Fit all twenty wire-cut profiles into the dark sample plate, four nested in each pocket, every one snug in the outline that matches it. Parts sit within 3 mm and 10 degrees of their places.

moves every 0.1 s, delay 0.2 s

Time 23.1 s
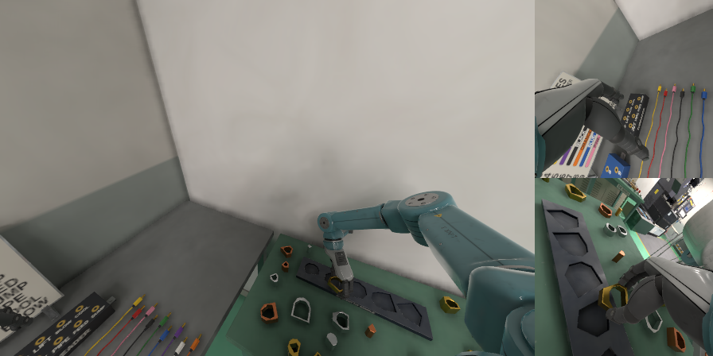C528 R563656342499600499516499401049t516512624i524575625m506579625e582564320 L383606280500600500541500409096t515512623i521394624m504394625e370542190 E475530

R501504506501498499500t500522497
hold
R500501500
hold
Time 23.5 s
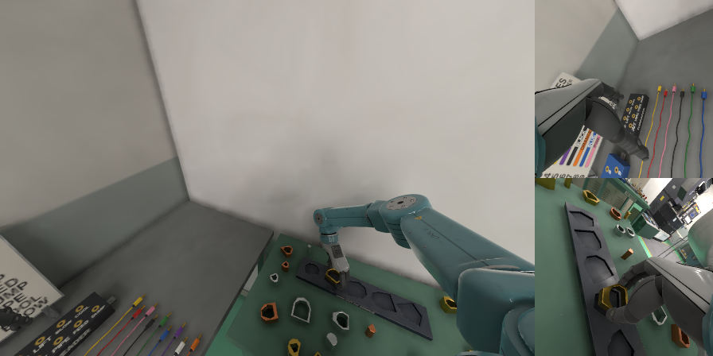C528 R563658346500600500520500402049t516512624i524575625m506579625e578566321 L383606280500600500541500409096t515512623i521394624m504394625e370542190 E475530

hold
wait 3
R500503500
R500507500
R499507501
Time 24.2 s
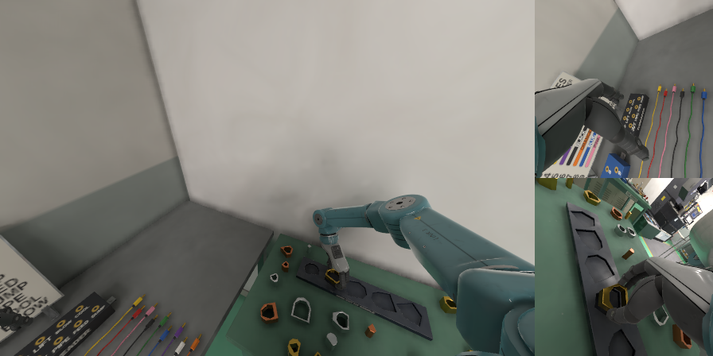C528 R563658346500600500520500402049t515512624i524575625m506579625e578567321 L383606280500600500541500409096t515512623i521394624m504394625e370542190 E475530

R500505501
R499503500501499500500
hold
R500500499500500500500
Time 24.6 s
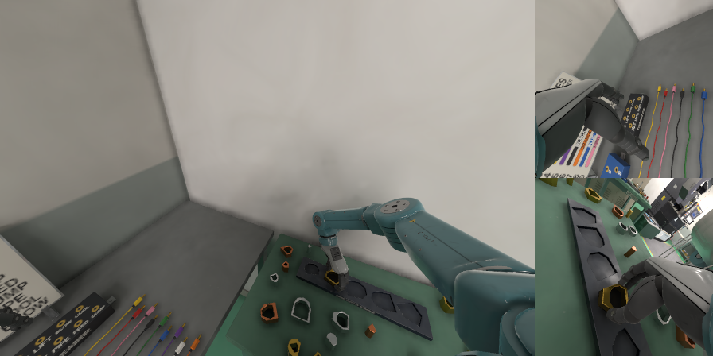C528 R563661346500600500521500402049t515512624i524575625m506579625e576569321 L383606280500600500541500409096t515512623i521394624m504394625e370542190 E475530

R500501500500501500500
R500501500
R501501500
R501501500500499500500
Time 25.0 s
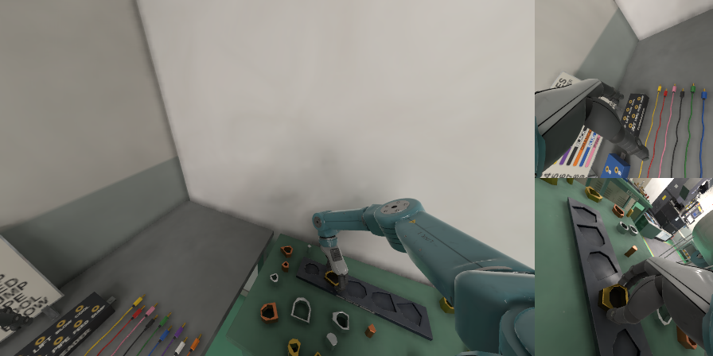C528 R563662346500600501520500402049t515512624i524575625m506579625e576569321 L383606280500600500541500409096t515512623i521394624m504394625e370542190 E475530

R500501501
R499501501500500500500
R499501500500502500500
R500501500500501500500
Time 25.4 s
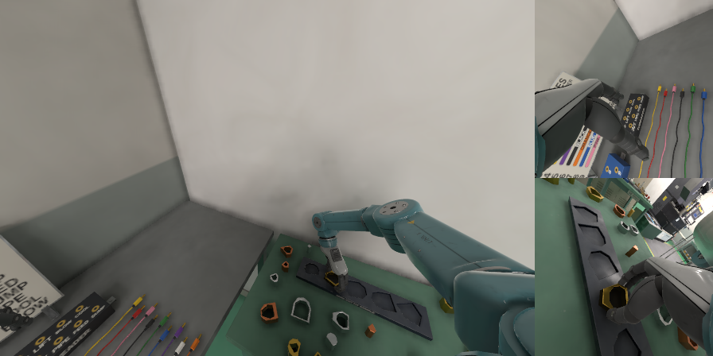C528 R563662346500600500521500402049t515512624i524575625m506579625e576570321 L383606280500600500541500409096t515512623i521394624m504394625e370542190 E475530

hold
R500500500500499500500
hold
hold
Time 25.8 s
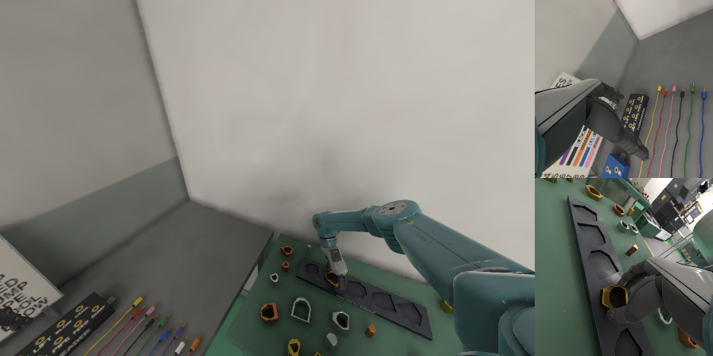C528 R563663346500600500521500402049t515512624i524575625m506579625e575570321 L383606280500600500541500409096t515512623i521394624m504394625e370542190 E475530

Rt501511499i499494499m500495499
R500499500t500501500i500500501m500500501
Rt500499500i500501500m500501500
Rt500499500i500502500m500502500
Rt500498500m500502500
